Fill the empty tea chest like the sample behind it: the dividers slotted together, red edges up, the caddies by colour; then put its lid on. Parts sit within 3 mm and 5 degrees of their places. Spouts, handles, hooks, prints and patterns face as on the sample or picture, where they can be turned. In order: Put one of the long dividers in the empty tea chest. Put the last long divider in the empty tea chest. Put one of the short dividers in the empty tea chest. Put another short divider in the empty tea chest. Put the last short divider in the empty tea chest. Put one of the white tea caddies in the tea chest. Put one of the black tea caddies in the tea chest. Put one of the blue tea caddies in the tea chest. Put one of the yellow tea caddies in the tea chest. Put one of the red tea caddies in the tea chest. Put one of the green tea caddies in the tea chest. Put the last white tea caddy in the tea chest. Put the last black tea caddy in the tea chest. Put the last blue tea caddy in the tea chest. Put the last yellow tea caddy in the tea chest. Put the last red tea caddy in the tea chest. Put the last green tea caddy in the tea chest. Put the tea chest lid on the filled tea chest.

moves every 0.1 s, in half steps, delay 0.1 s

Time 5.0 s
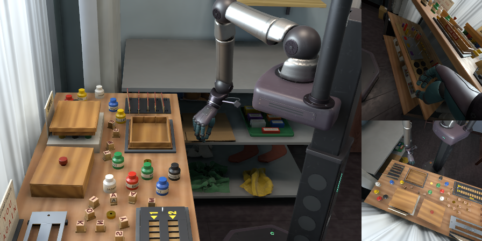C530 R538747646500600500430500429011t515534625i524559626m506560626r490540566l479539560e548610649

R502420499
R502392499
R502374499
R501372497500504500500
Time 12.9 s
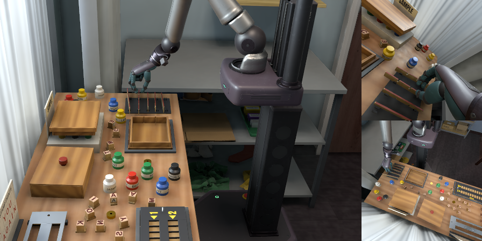C530 R467707669493600499401493492011t515534625i524559626m506560626r490540566l479539560e513573657

hold
hold
R502502499
hold
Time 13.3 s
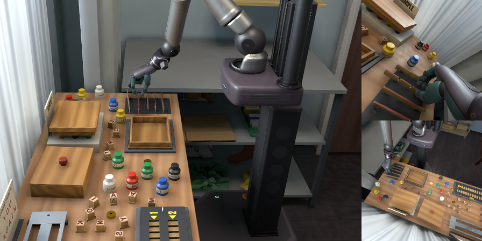C530 R467710669493600499401493492011t515534625i524559626m506560626r490540566l479539560e511575658

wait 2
R501502502
R501508502
R501512502
R500516500
R502518499
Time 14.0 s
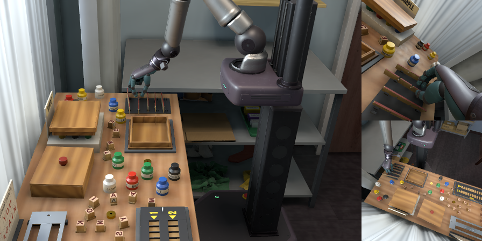C530 R466711670493600499401493492011t515534625i524559626m506560626r490540566l479539560e510577658

R502520499
R503518501
R503516501
hold
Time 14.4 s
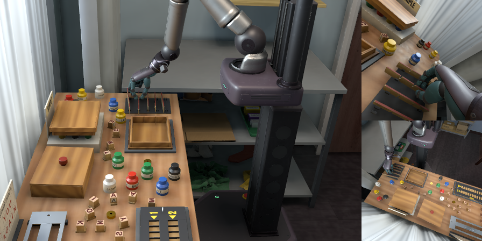C530 R467714670493600499401493492011t515534625i524559626m506560626r490540566l479539560e508579658

hold
hold
R500500500
hold
hold
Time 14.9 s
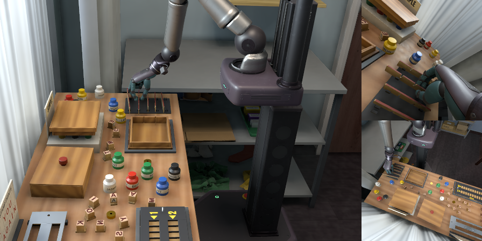C530 R466715670493600499401493492011t515534625i524559626m506560626r490540566l479539560e507580658

Rt500506500i500494500m500494500
hold
Rt500506500i500493500m500494500
Rt500504499m500497499
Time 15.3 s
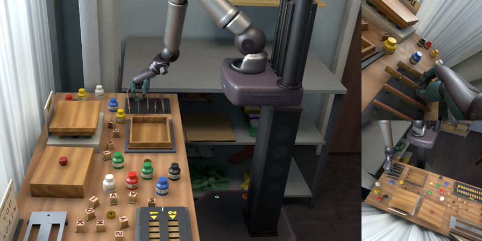C530 R466715670493600499401493492001t515538625i524555626m506555626r490540566l479539560e507580658

Rt500507497i499496498m500497498r500500499l500500499
Rt501514495i498494497m500495497r500500497l501500497
Rt502518493i497492496m500493496
Rr500500497l501501497
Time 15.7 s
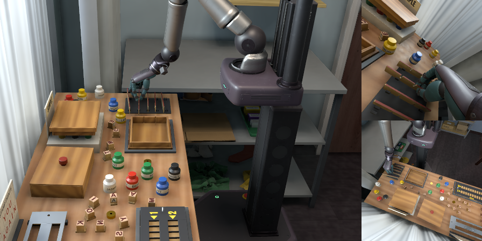C530 R466715670493600499401493492000t515540624i524553626m506554625r490540564l479539558e507580658

R502496499i498491496m499492496r500500497l501500497
R502484499r500500497l500500498
R503468497r500500497l500500498
R506438486
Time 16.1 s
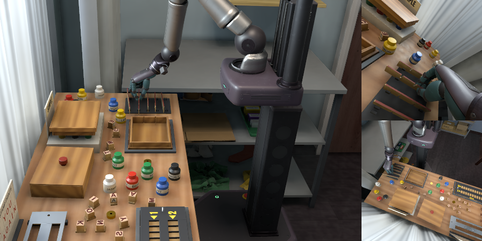C530 R466714670493600499401493492000t515540624i524553625m506553625r490540561l479539555e508579658

R508418466r500501497l500501498
R513418429
R518436391
R523462362499500498500r499501499l500501499e532460391
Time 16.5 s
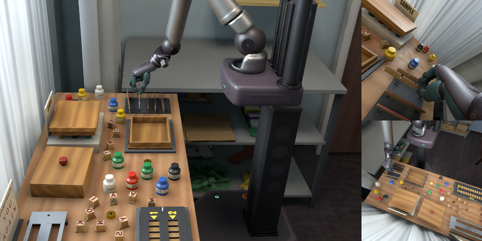C530 R467703664493600499401493492000t515540624i524553625m506554625r491541558l479540553e517568651

R528482350e520476378
R528492346499502498500e516486373
R528496346r500501499l500501499e520492374
R530498345500502500500e529496373
